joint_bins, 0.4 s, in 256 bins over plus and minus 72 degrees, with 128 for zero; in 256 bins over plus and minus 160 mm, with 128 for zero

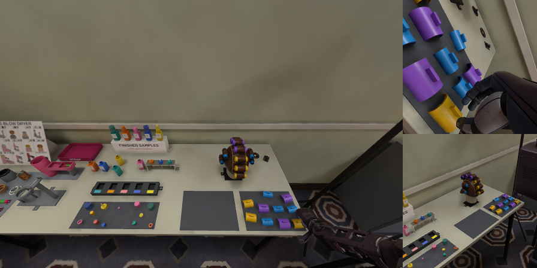R joints 33 64 -99 69 -34 -24 114, 364 -479 815, 2 -34 -94, 100 6 0, 18, tips 12 24 105, 20 55 105, 5 55 106, -8 34 56, -18 33 50. Torso joints 852. Base. Head 0 42. Camera 134 -5 1580, 74 0 -67, -1 -100 0

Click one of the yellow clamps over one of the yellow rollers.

123 123 132 119 120 131 135 58 128 128 128 128 128 128 128 128 128 128 128 128 128 128 128 128 128 128 128 128 128
